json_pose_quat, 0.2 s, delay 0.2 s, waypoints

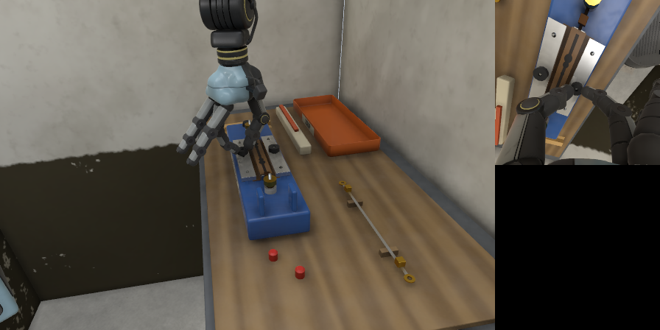R 641 25 114, 1 0 -100, -97 26 -1, 12, tips 0 -19 176, 30 125 157, 0 17 178, -30 125 157. Camera 193 -494 455, 57 65 -50, 72 -69 -7
{"arm": {"position": [0.641, 0.025, 0.114], "rotation": [0.002, -0.610, 0.793, -0.003], "gripper": 0.012, "thumb": [0.000, -0.019, 0.176], "index": [0.030, 0.125, 0.157], "middle": [0.000, 0.017, 0.178], "ring": [-0.030, 0.125, 0.157]}}

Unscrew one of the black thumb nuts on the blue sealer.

{"arm": {"position": [0.642, 0.027, 0.122], "rotation": [0.000, -0.478, 0.878, 0.001], "gripper": 0.034, "thumb": [0.000, -0.030, 0.176], "middle": [0.000, 0.027, 0.178]}}
